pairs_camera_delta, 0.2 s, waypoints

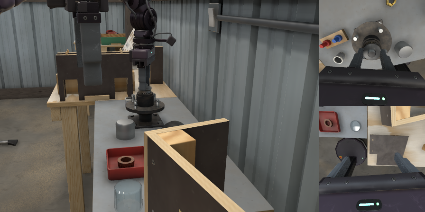R -99 -55 430, -1 95 31, 31 30 -90, 110. L -48 -69 1019, 0 95 31, -20 31 -93, 41. Base. Camera 382, 1 -95 -31

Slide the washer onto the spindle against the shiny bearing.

R: position x=+0 y=+0 z=+0 | L: position x=+0 y=+4 z=+1 grip=-8 | base forward=+0 left=+0 turn_left=+0.0
